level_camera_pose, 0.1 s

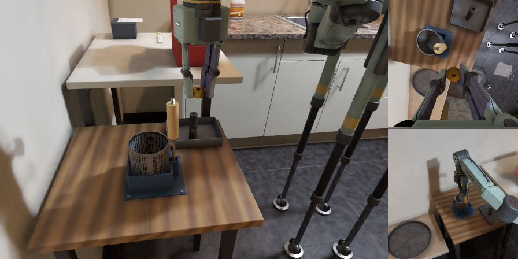R 15 208 468, 0 100 0, 92 0 39, 27. Base. Camera 479, 2 55 83, 100 -3 0
R504552367500600500592500539027 B500500500

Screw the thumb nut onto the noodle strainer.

R499549370500600500566500575022
